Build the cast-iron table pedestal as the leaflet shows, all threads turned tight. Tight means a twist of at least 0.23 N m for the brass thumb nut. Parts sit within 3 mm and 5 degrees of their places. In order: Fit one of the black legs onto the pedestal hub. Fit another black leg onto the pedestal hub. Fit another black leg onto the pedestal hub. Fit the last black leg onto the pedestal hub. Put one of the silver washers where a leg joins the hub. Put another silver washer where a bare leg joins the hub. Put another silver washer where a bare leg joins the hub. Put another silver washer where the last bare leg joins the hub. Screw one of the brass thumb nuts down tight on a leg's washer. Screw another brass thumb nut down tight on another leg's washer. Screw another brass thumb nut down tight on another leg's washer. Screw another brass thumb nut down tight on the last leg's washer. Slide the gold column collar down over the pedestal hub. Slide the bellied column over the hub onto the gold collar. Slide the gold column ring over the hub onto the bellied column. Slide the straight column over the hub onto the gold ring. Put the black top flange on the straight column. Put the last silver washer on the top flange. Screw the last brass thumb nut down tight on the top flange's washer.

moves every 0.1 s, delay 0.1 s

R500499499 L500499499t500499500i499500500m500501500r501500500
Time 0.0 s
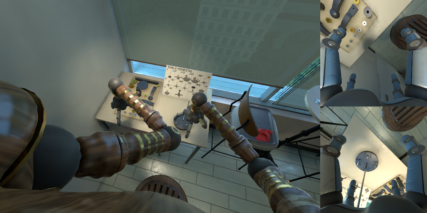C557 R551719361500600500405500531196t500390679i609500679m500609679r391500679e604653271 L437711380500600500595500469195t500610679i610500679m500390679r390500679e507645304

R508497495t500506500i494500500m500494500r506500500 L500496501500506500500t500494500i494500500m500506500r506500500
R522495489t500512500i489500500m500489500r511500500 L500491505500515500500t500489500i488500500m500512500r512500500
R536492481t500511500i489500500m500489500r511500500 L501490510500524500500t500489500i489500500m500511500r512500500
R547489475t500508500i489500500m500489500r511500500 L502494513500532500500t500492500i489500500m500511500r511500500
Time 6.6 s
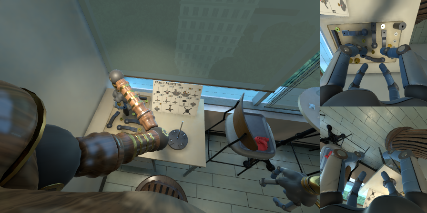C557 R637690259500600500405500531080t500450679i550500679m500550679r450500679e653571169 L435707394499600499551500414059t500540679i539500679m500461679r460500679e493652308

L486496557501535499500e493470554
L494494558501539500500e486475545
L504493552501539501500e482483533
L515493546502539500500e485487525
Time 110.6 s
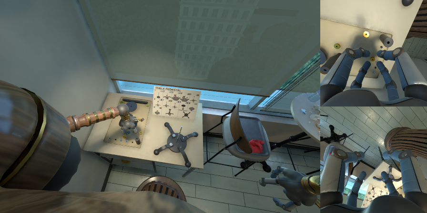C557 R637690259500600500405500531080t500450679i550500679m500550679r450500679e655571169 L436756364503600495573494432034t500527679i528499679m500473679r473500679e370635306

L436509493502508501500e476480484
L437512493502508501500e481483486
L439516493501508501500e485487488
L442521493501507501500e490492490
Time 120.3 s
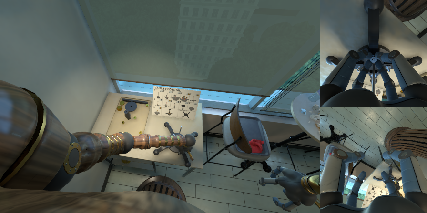C557 R637690260500600500405500531080t500450679i550500679m500550679r450500679e654571169 L540779335495599514464511407018t500518679i519500678m500481679r481500679e450665307

hold
L499501499
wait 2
Lt500496498i496501498m500506497r504500498
Lt500499500i499500500m500501500r501500500
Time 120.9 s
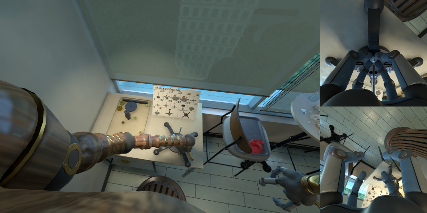C557 R637690260500600500405500531080t500450679i550500679m500550679r450500679e654571169 L540780335495599514464511407018t500518679i519500678m500481679r481500679e451665307

Lt500501500i501500500m500499500r499500500
Lt500502500i502500500m500499500r499500500
Lt500503500i502500499m501499499r498500499
Lt500504500i503500500m501498499r498500499
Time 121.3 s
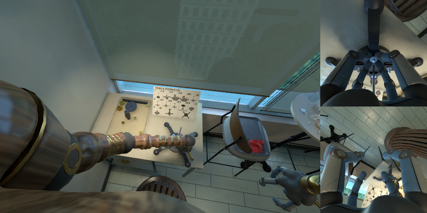C557 R637690260500600500405500531080t500450679i550500679m500550679r450500679e654571169 L540780335495599514464511407021t500519679i520500679m499478680r479500680e451665307

Lt500509500i506500500m501494499r494500499
Lt500509501m500495500r495500500
Lt500508501
hold
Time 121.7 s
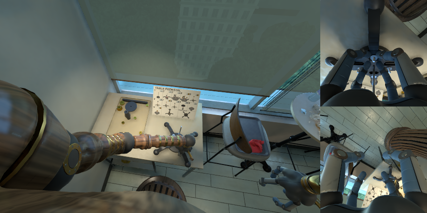C557 R637690260500600500405500531080t500450679i550500679m500550679r450500679e654571169 L540780335495599514464511407031t500525678i525500678m500474679r474500678e451665307

L499494498t500504501e499499503
L500482495e494499503
L501473488t500499500e491501498
L501471477500499500500t500497500e491503492
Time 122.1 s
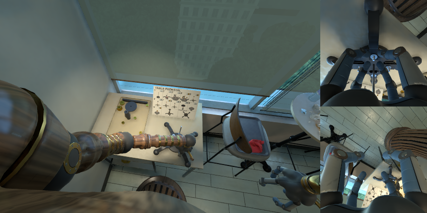C557 R637690260500600500405500531080t500450679i550500679m500550679r450500679e654571169 L540776334495599514464511407037t500530679i526500678m500473679r473500679e449665307

L495475474500498500500t500497500e487502494
L482481480500497499500e478497507
L471486487499496499500e470492518
L464488491499495500500e467492516
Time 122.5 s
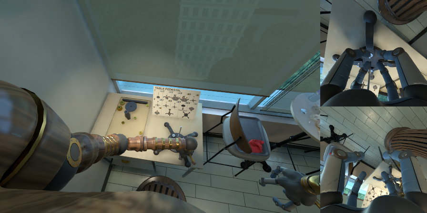C557 R637690260500600500405500531080t500450679i550500679m500550679r450500679e653571170 L538766325496599514467512406034t500527679i526500678m500473679r473500679e441666307

L459488492498495500500e464492510
L456489493498495500500e460490508
L452489493498494500500e457487509
L443489495498493499500
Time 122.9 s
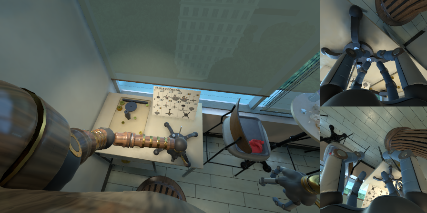C557 R637690260500600500405500531080t500450679i550500679m500550679r450500679e654571169 L522761321497599513474511404034t500527679i526500678m500473679r473500679e424661312

L435489498498491499500
L432491501497491500500
L432494504497491500500
L432497508497491499500
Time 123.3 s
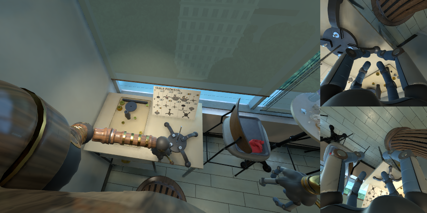C557 R637690260500600500405500531080t500450679i550500679m500550679r450500679e654571169 L496756320497599510485510402034t500527679i526500678m500473679r473500679e399651315

L438498510498492499500
L452499509498494500500
L463501508498495500500e475485490
L467501508499495500500e477495473
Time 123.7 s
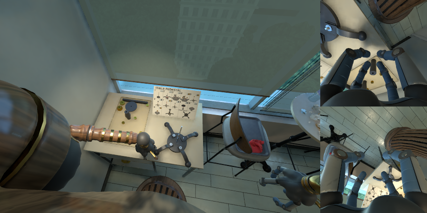C557 R637690260500600500405500531080t500450679i550500679m500550679r450500679e655571169 L471755324498600507497507400034t500527679i526500678m500473679r473500679e379639312

L462501510499495500500e475496465
L451503514499493499500
L441507520499492499500
L438510525498492499500
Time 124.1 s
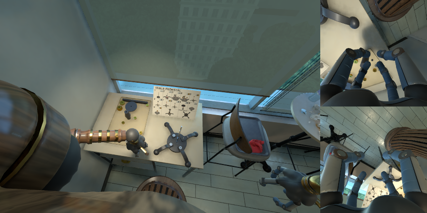C557 R637690260500600500405500531080t500450679i550500679m500550679r450500679e654571169 L453756329498600505506505400034t500527679i526500678m500473679r473500679e366635300

L440513529498492499500
L445517533498492499500
L451521535499492499500e498497498
L456524534499493499500e504504502
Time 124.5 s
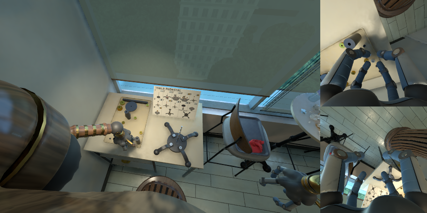C557 R638690260500600500405500531080t500450679i550500679m500550679r450500679e655571170 L428762342500600501518502402034t500527679i526500678m500473679r473500679e359626299

L464527527499495500500
L477528517500497500500
L488523508
L496512502
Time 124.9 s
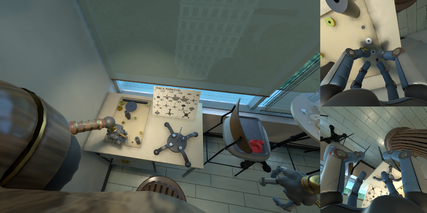C557 R638690260500600500405500531080t500450679i550500679m500550679r450500679e655571169 L412774354501600499526499404034t500527679i526500678m500473679r473500679e362629301

hold
hold
hold
L499511499500499501500
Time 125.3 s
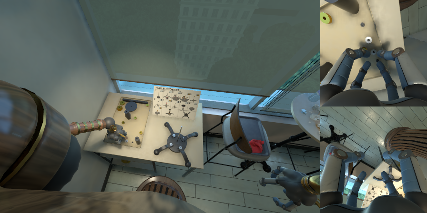C557 R637690260500600500405500531080t500450679i550500679m500550679r450500679e655571169 L411777355500600500526500404034t500527679i526500678m500473679r473500679e364631301

L498522500
L499525500
L499522499
L500517499
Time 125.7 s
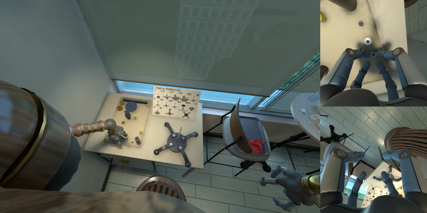C557 R638690260500600500405500531080t500450679i550500679m500550679r450500679e655571169 L411785355500600500527500404034t500527679i526500678m500473679r473500679e369636302

L499512499
L499506499501499500500e505507495
hold
hold
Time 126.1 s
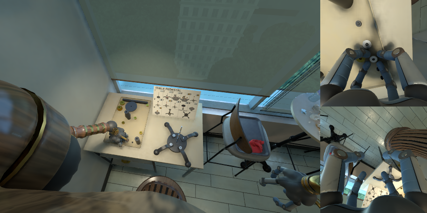C557 R637690259500600500405500531080t500450679i550500679m500550679r450500679e655571169 L411791355500600500528500404034t500527679i526500678m500473679r473500679e372640301

hold
hold
hold
hold
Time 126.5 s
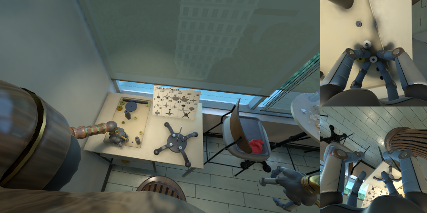C557 R638690260500600500405500531080t500450679i550500679m500550679r450500679e655571169 L411791355500600500528500404034t500527679i526500678m500473679r473500679e372640301

L499500500
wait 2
Lt500497500i498500500m500503500r502500500
Lt500495500i496500500m500505500r505500500
Lt500495500m500505500
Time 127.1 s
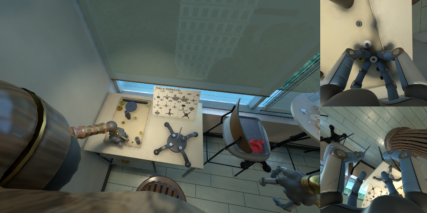C557 R637690260500600500405500531080t500450679i550500679m500550679r450500679e655571169 L411791355500600500528500404032t500526679i525500678m500474679r474500679e372640301

Lt500495500i496500500m500506500r505500500
Lt500495500i496500500m500506500r505500500
Lt500495500i496500500m500506499r505500500
Lt500499500i495500500m500507499r505500500
